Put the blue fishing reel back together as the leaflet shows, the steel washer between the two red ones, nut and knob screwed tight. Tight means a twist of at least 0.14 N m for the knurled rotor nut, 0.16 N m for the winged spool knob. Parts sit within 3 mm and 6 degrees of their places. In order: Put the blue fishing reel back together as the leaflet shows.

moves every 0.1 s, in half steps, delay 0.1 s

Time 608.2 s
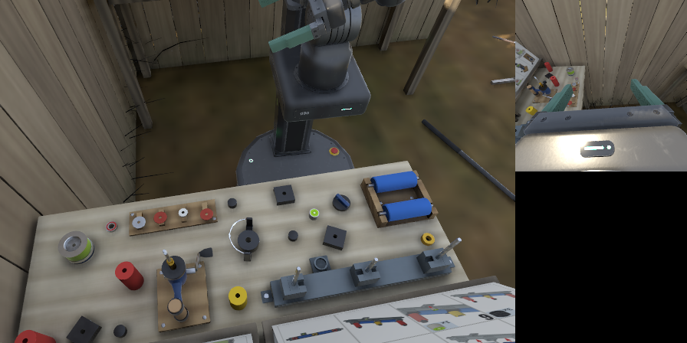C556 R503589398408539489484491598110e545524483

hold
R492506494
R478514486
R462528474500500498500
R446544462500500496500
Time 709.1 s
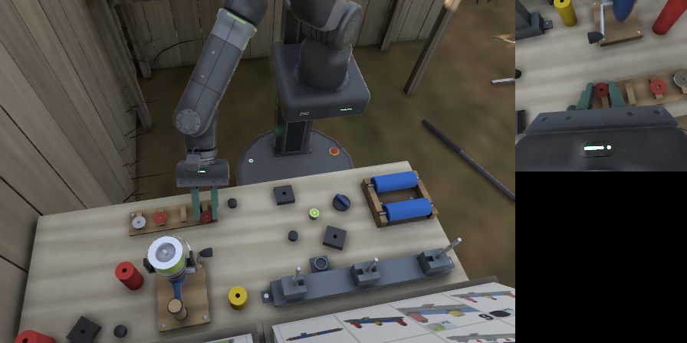C556 R472676343504577436400500494028e505548411

R500438496500502500500
R498418488502504500500
R496408478500504500500
R492408466500506500500
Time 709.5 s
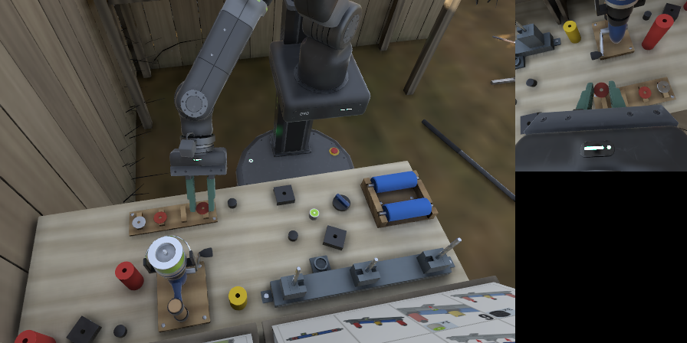C556 R471661341503577436400500496028e511542416

R488410456500508500500
R486414448500508502500
R484420442500508502500
R484428436500506500500
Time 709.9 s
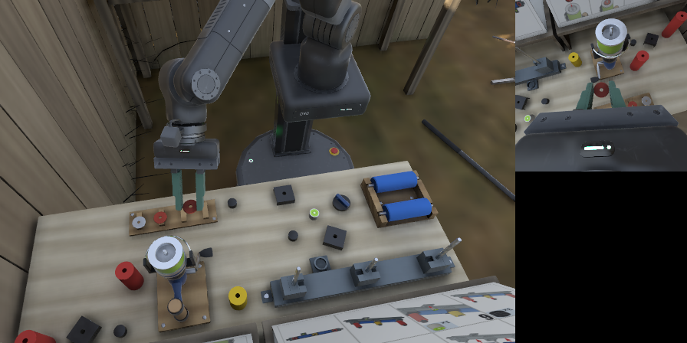C556 R469644332499577436400500501028e519537420

R482436428500506500500
R480448424498506500500
R482470430498504500500
R484492444498504502500
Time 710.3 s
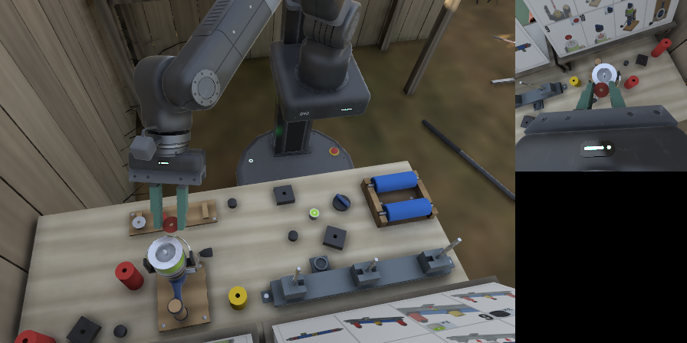C556 R464629314496577436400500506028e520539415

R492506464
R498514484
R500514496500500500500
R500510500
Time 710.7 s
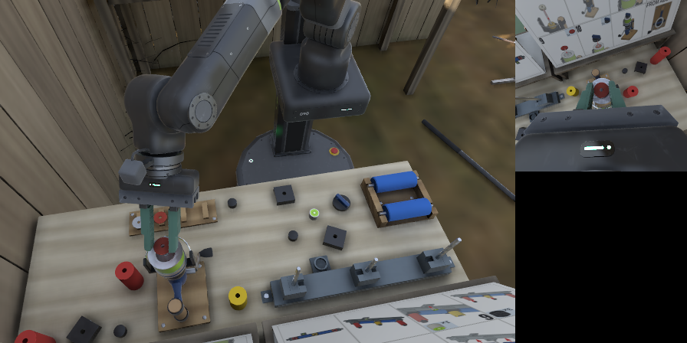C556 R462631307495577436400500507028e518544409

R502504502
hold
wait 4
R502500502
R502504500
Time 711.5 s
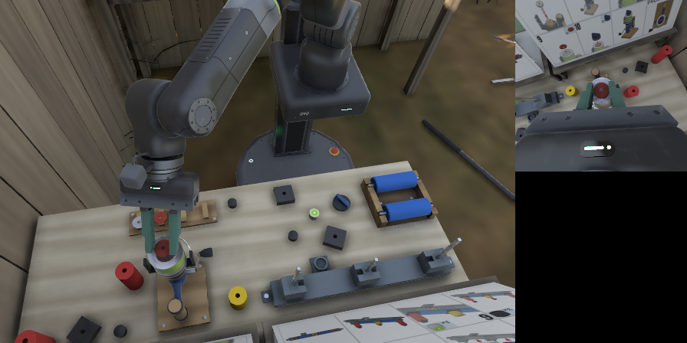C556 R462632306495577436400500507028e518544408

R502506500
R500508502
R502510504
R502508504500500500514
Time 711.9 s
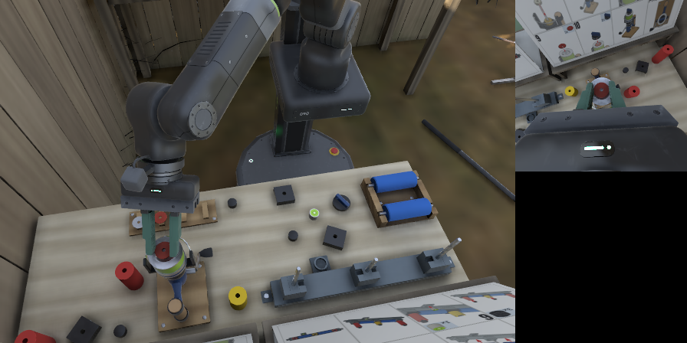C556 R462634306495577436400500507028e517545408

hold
R502498502
hold
hold
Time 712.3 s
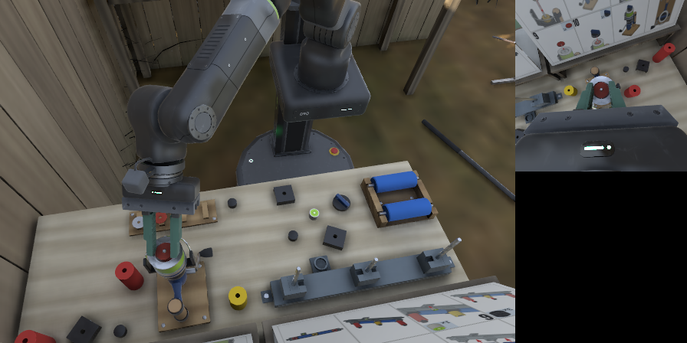C556 R462635306495577436400500507029e517545407

hold
hold
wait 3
R502484514
R502472526
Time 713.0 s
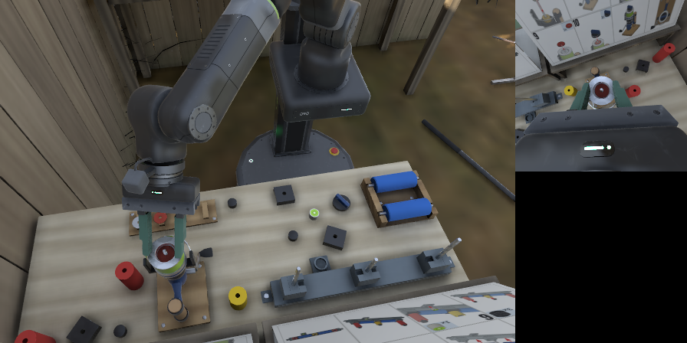C556 R462635306495577437400500507042e517545407

R496472542498502500500
R486482554
R468508562500504500500
R456536564500506500500
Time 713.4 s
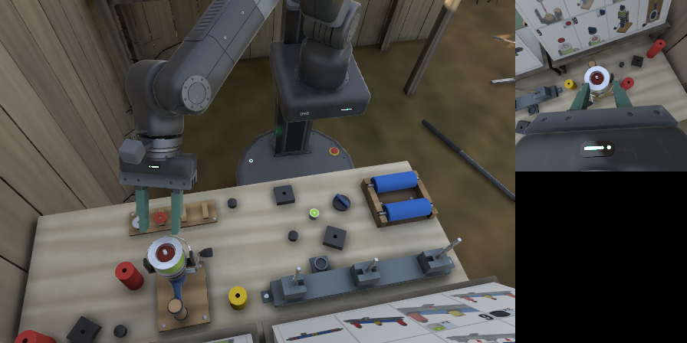C556 R459631316494576436400500509042e518541414

R450556560498506500500
R448566554498508500500
R448574548498508500500
R452576544498508500500
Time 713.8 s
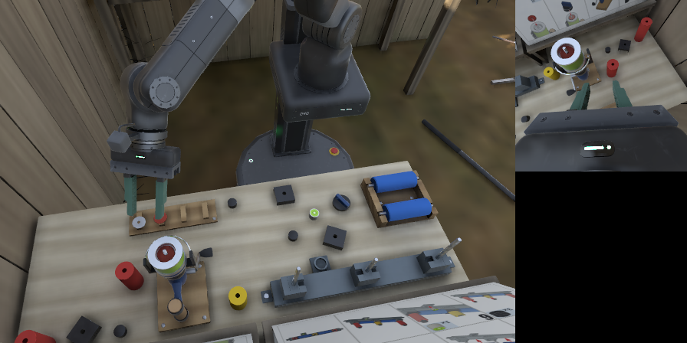C556 R447644329491576435401500514042e511542416

R452578540498508502500
R456578534498506502500
R464570528498504500500
R474556522498504500500
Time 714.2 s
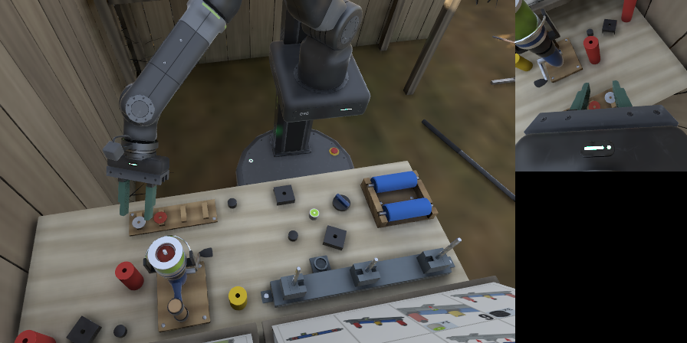C556 R437662336487575435402500519042e500550413

R484540514
R492526508
R496516504
R498510504
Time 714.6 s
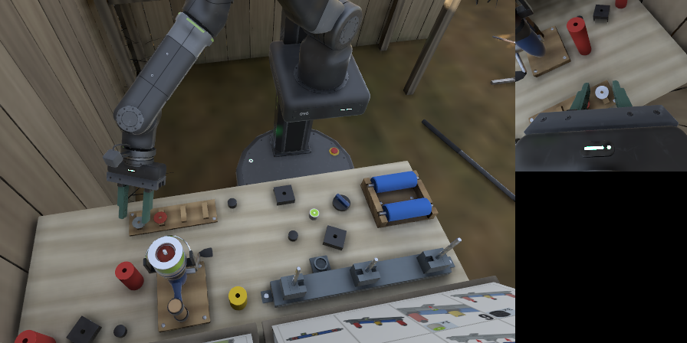C556 R433671339487574434402500520042e493555412

hold
hold
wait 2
R502498500
hold
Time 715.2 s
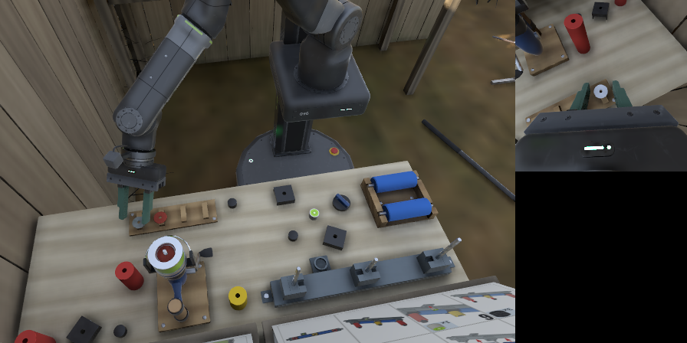C556 R433672339486574434402500521042e492556412

hold
hold
R504510502
R506522500
R504520500
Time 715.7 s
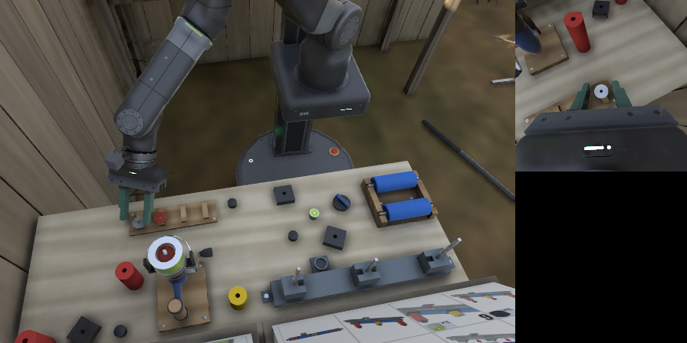C556 R433673339486574434402500520042e492557411

R502512500
R502504502
hold
hold
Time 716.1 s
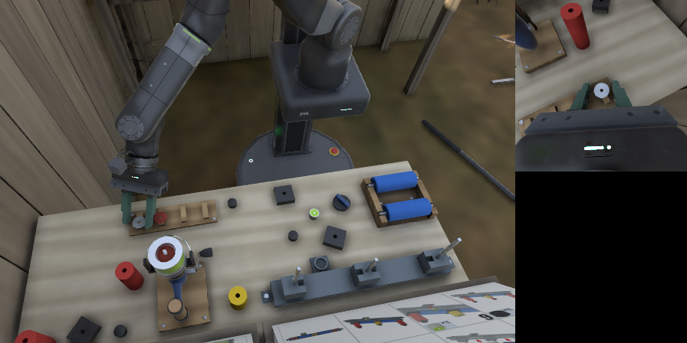C556 R434676339486574434402500520042e491559410

R502498502500500500478
hold
hold
hold
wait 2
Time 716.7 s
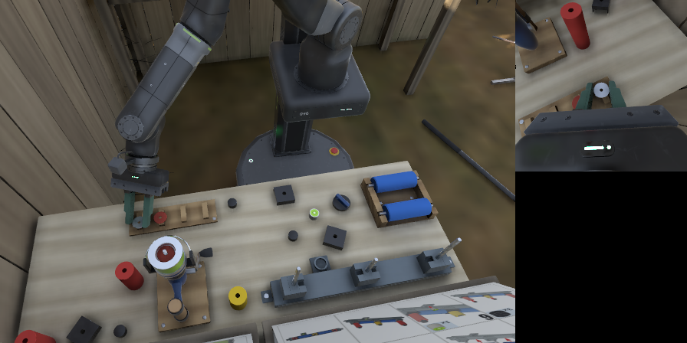C556 R434676339486574434402500520029e491558410

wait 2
R502480502
R502458500
R508434494500498500500
R514416488500496500500
R522406480500494502500
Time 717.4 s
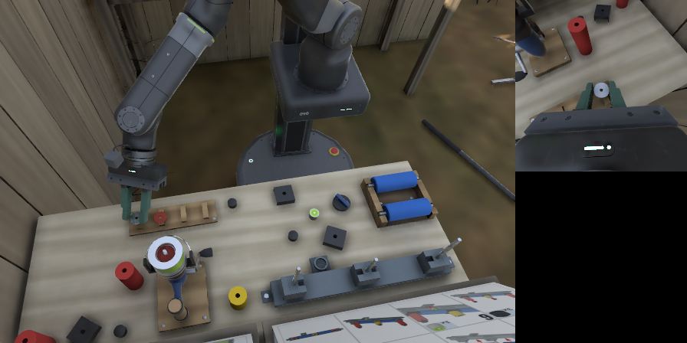C556 R434668338487574434402500520029e494554412

R528406470500494502500
R536410460500494500500
R542414454500494500500
R548422448500494500500
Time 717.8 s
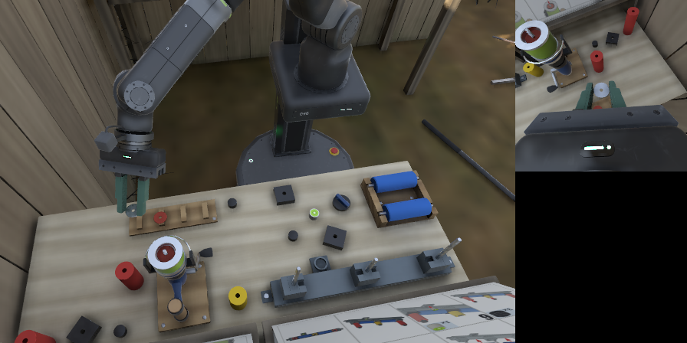C556 R440648331489574434401500516029e505546416

R552428442500492500500
R556438438500492500500
R558450436498494500500
R554470440498496500500
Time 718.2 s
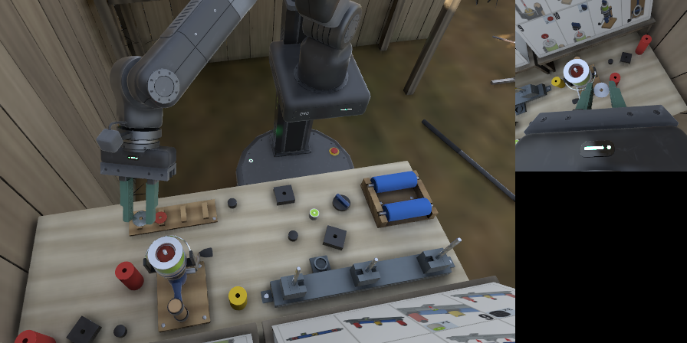C556 R451632318493575434401500510029e514542415

R544490452
R530508470500498500500
R516516486
R506516496
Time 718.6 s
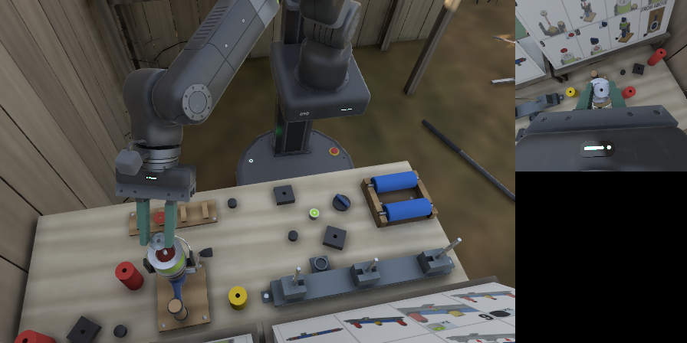C556 R460629308494575434400500508029e518543410

R504510500
R504504502
hold
hold
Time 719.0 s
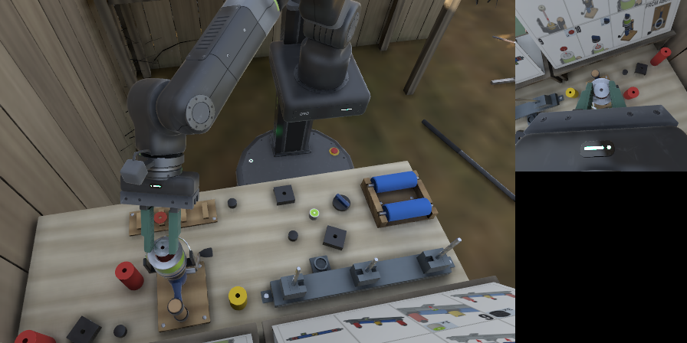C556 R461632306495575434400500508029e517544409

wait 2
R502498502
R502500500
R502502500
R502504500
R502504502
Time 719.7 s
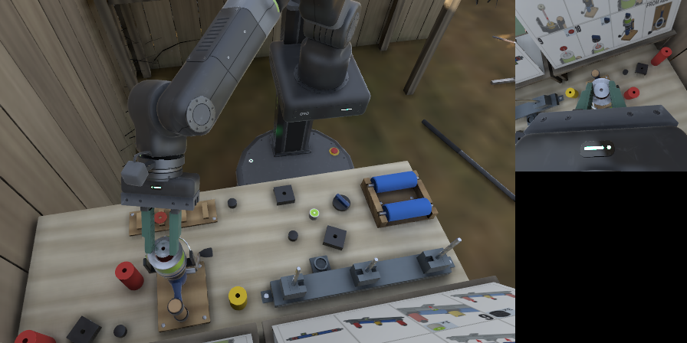C556 R462633306495575434400500508029e517544409

R502506502
R502506504
R502506504
R500502502498500500513
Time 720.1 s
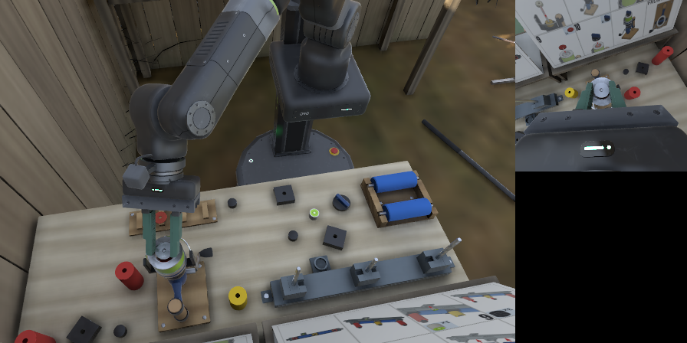C556 R462635306495575434400500508029e517545408

R502500502
hold
hold
hold
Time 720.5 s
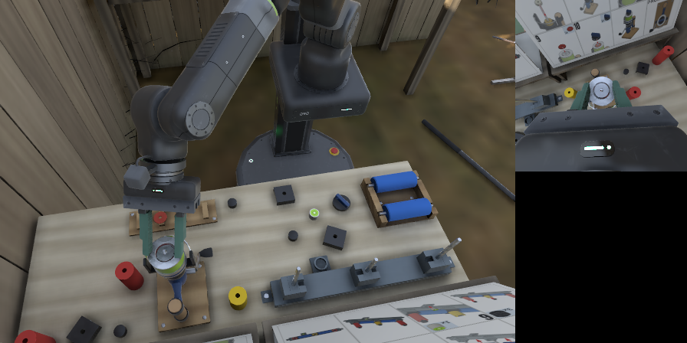C556 R462635306495574433400500508041e517545408

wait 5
R502486514
R502474526
R498470544500500500500
R494482558
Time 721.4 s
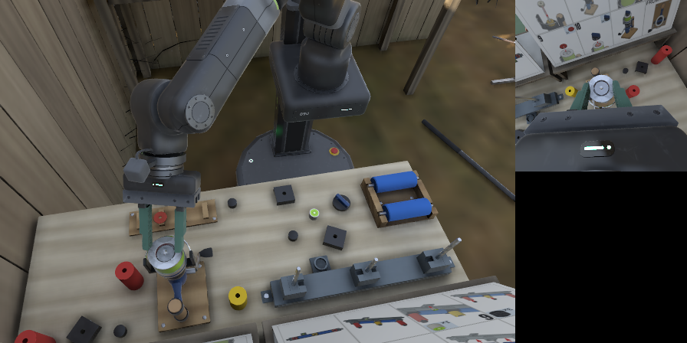C556 R462634308495574433400500508042e518543411

R484508566
R476536570
R470556566
R470568560
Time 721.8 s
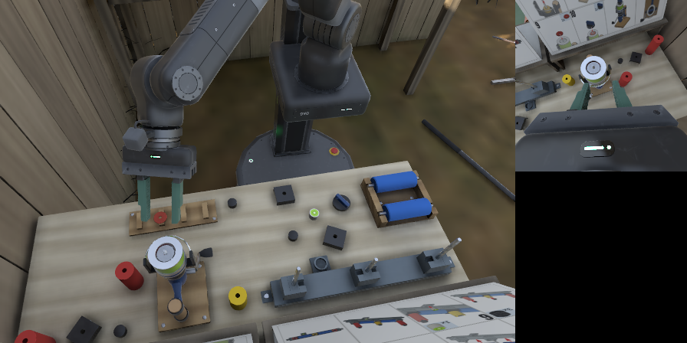C556 R459633320495574433400500508042e516539418

R470576554
R470578550
R470580546
R474580540
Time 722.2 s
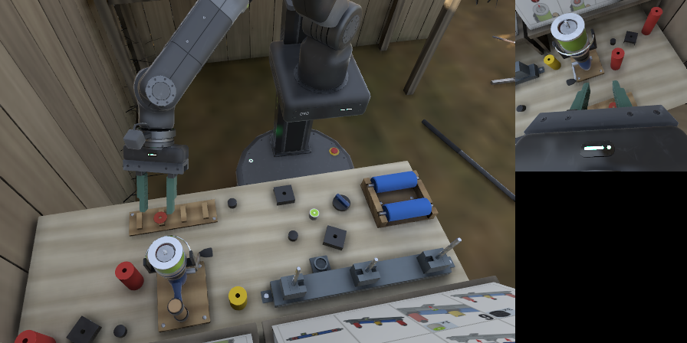C556 R451651334495574433400500508042e507543417

R480570530
R486554522
R490536514
R496524508
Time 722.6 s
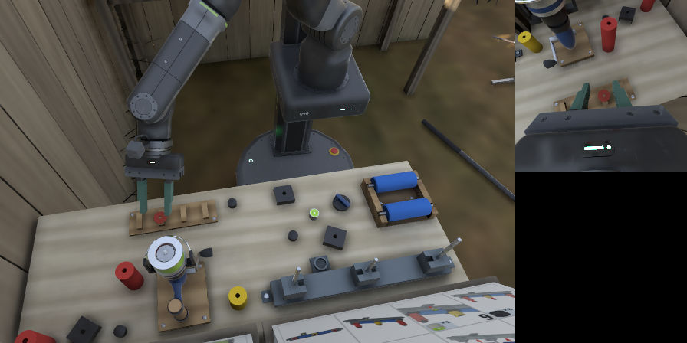C556 R446667341495574433400500508042e498550415

R500516506
R500510504
R500504502
hold
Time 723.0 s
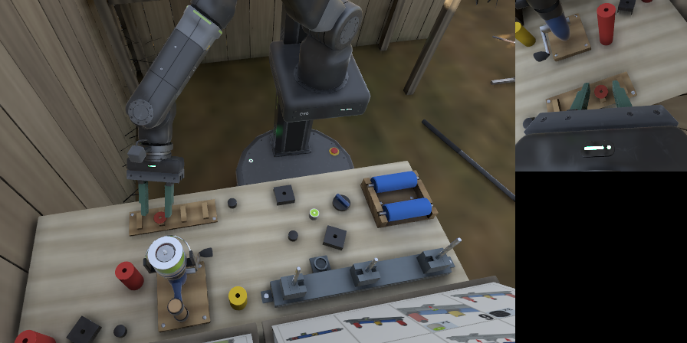C556 R445671342495574433400500508042e495553414

hold
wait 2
R504510500
R506522500
R504520502
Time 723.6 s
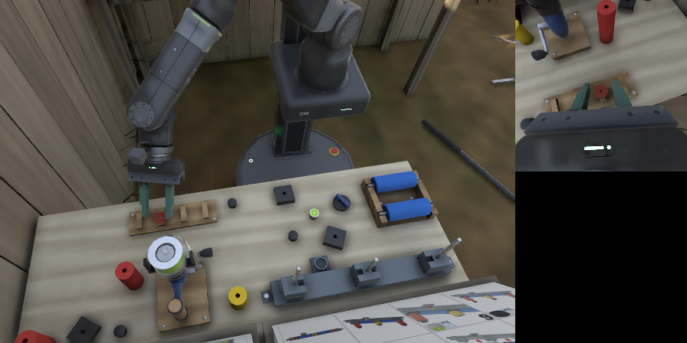C556 R445673342495574433400500508042e495553413

R502512502
R502506502
hold
hold
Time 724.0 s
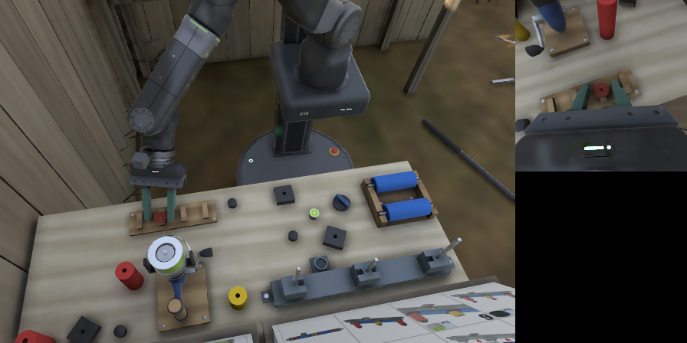C556 R445676342495574433400500508042e493555412

R502496502500500500479
hold
hold
hold
hold
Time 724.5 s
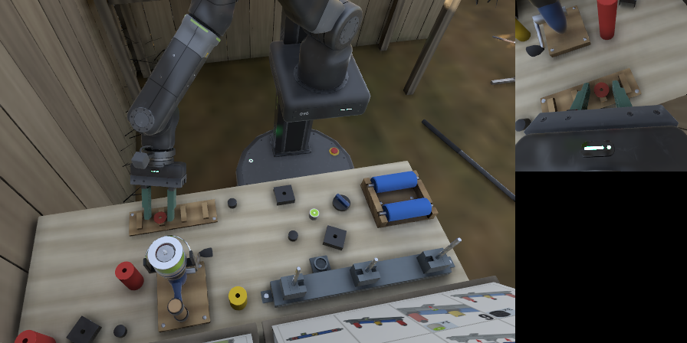C556 R445676342495574433400500508038e493555412

hold
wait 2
R502482500500500500490
R502460500
R504436496
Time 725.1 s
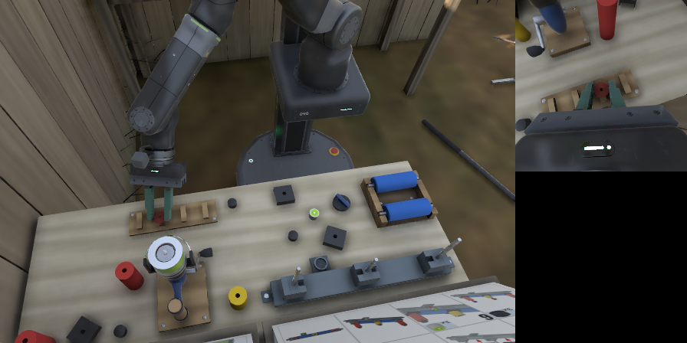C556 R445676342495574433400500508028e494554412

R508418488
R514410478
R518408468
R520410458
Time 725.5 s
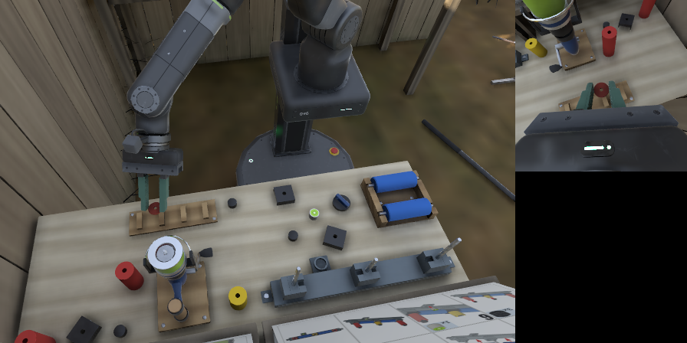C556 R446661340495574433400500508028e502546417

R524414450
R528420442
R532426436
R534436430
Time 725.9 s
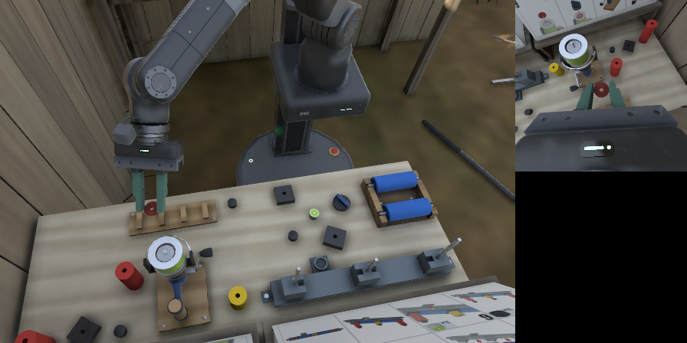C556 R452639328495575433400500508028e512541418

R536448426
R534470434
R528492446
R518508466
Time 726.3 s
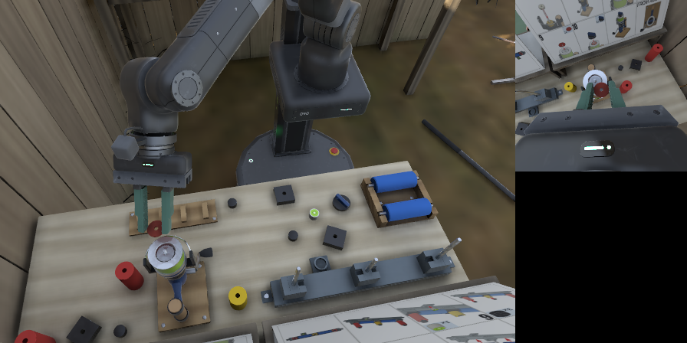C556 R459628312495575434400500508028e517541413

R508514484
R504514496
R504510500
R502504502
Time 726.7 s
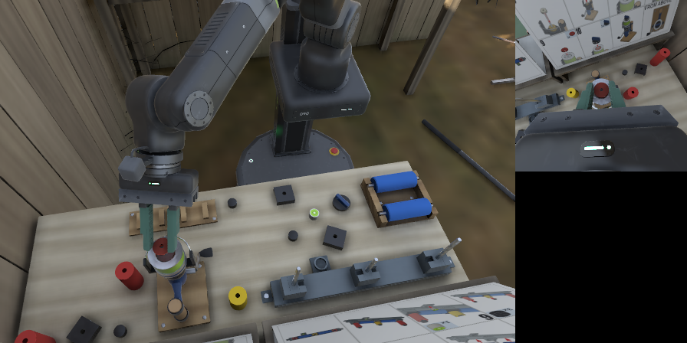C556 R461631307495574433400500508028e517544409

hold
R502498504
hold
hold
hold
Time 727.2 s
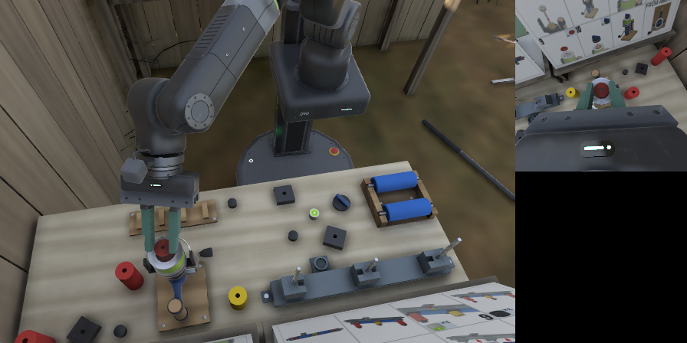C556 R461632307495574433400500508028e517544409

R502498502
R502500500
R502504500
R502506500
R502504502
R502504502
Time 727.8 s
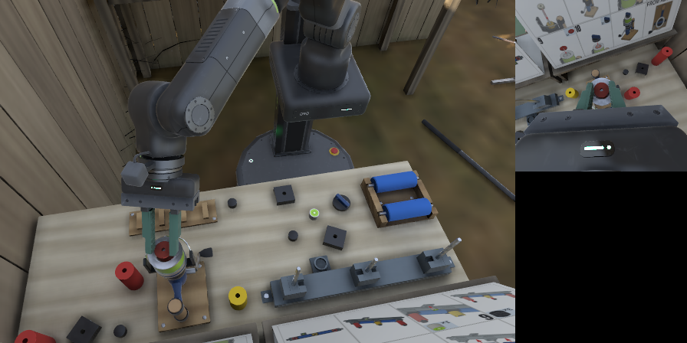C556 R461633306495574433400500508028e517544409

R502506502
R502506502
R502504502500500500514
hold
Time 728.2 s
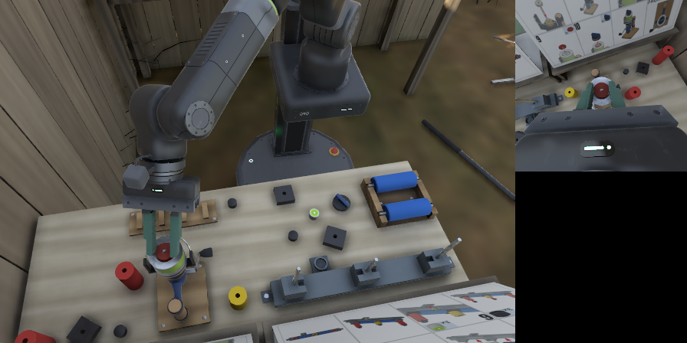C556 R462635306495574433400500508028e517545408

hold
hold
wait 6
R502486514
R508474528500498500500
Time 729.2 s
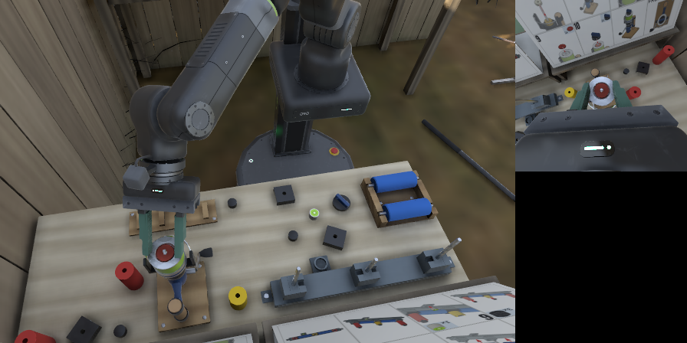C556 R462635306495574433400500508042e517545408

R526470544502490500500
R546478552508482500500
R568494556512470502500
R588510558516460502500
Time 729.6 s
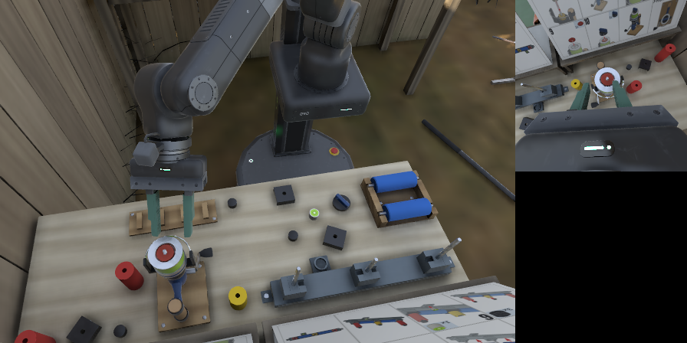C556 R467630315500576435400500500042e520540415

R596522556520452502500
R596528554522446504503
R594532550522444508500
R592534548522442510508
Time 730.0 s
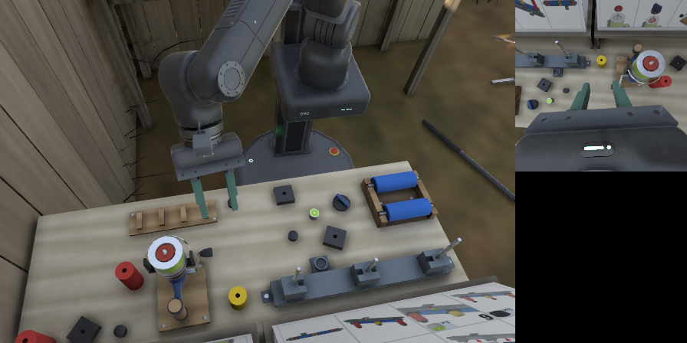C556 R487635327518584450406500466042e525536419

R588536546520440512500
R584536544518440514514
R580536542516442518500
R580538540516442520504
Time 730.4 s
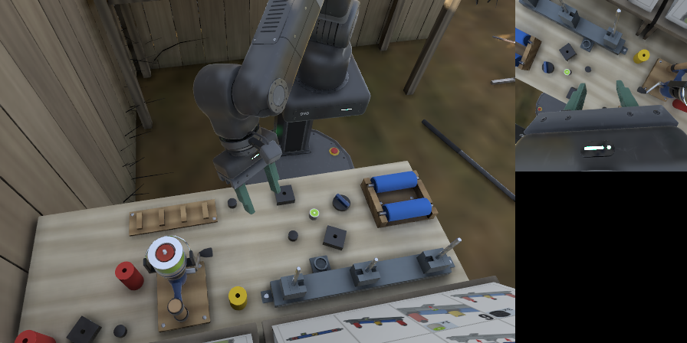C556 R503642335526592470426499432056e531535418

R580538540514442520500
R580540538510442520500
R580542538506444520500
R580546538504446522500
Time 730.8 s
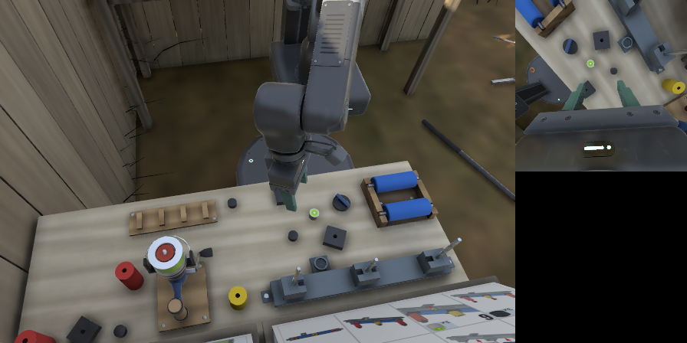C556 R523652345519598494469500405060e540535415

R580548534502450520500
R578548532500456518500
R568544526500466514500
R554538522500476508500
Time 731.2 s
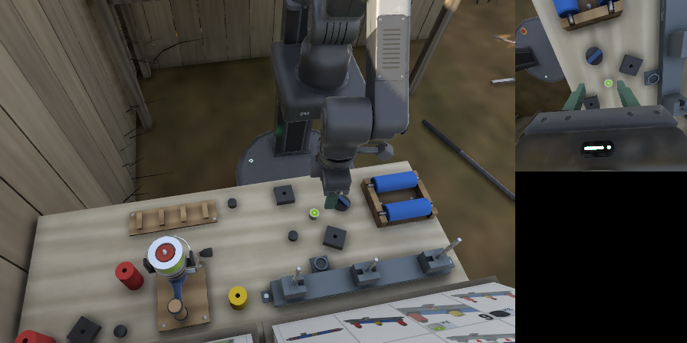C556 R539661352506600500503500400060e552536414

R536528516
R522520510500498500500
R512514506
R506510504
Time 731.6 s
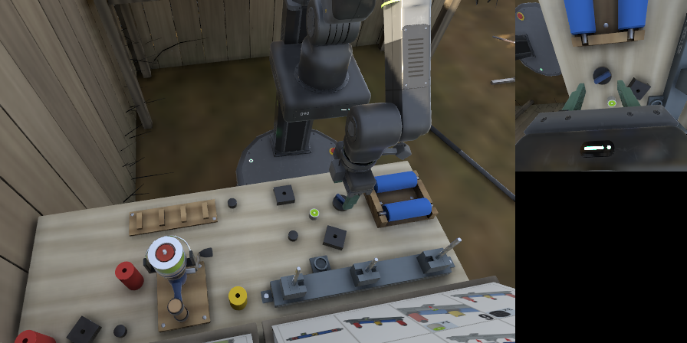C556 R550670356500600500518500402060e558537411

R502504502
hold
hold
R500500502
hold
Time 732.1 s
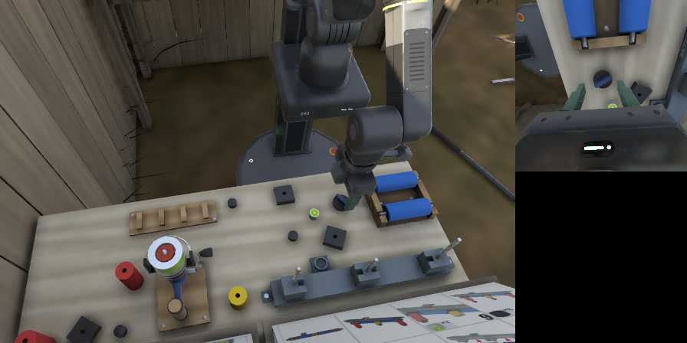C556 R551671356500600500518500402060e558538410

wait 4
R498498502
hold
hold
hold
R500512500
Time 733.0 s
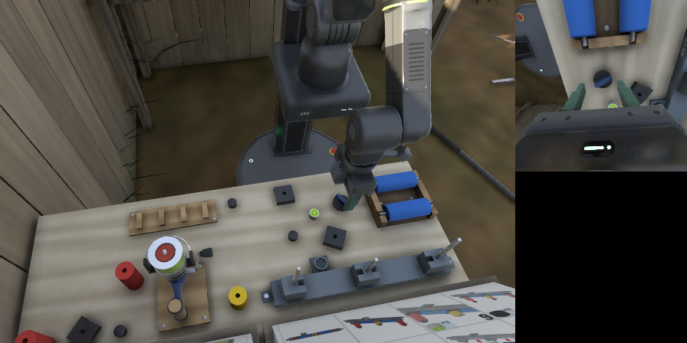C556 R551671356500600500518500402060e558538410

R500528498
R500534498
R500532500
R500524502
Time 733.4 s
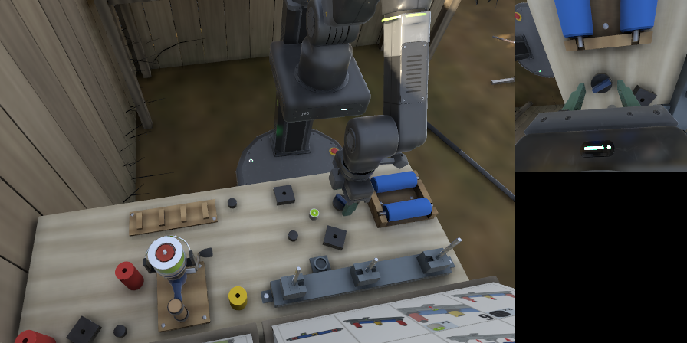C556 R551677355500600501518501402060e559541406

R500514502
R500504502
hold
R500500502498500500470
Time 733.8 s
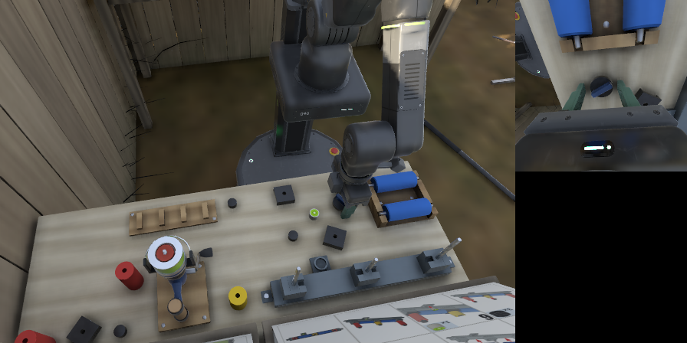C556 R551680355500600501518501402060e559543403

hold
hold
hold
hold
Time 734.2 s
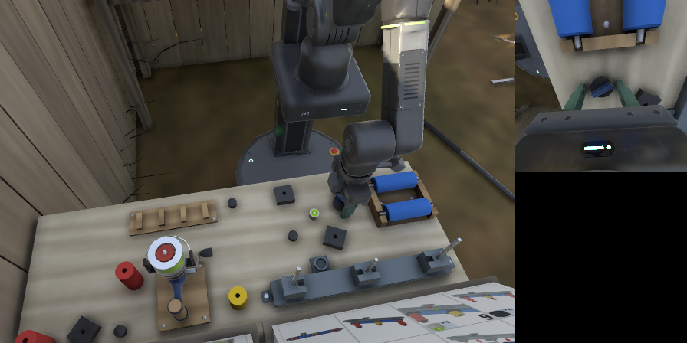C556 R551680355500600500518500402047e559543403

hold
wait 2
R496482500
R488466496500498500500
R470452486500492500500
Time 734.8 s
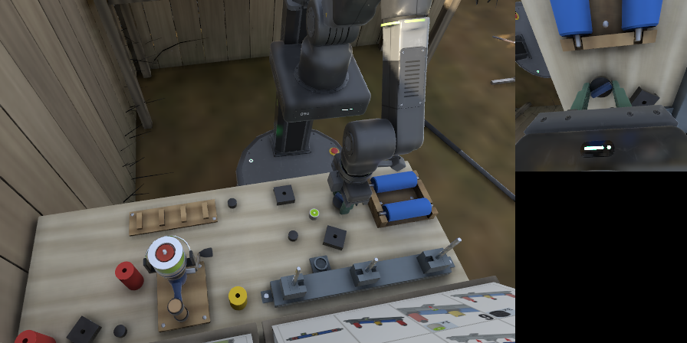C556 R550678355500600500518500402041e559542404

R450446476500486500500
R434442466500482500500
R426442464500476502500
R424444462500472502500
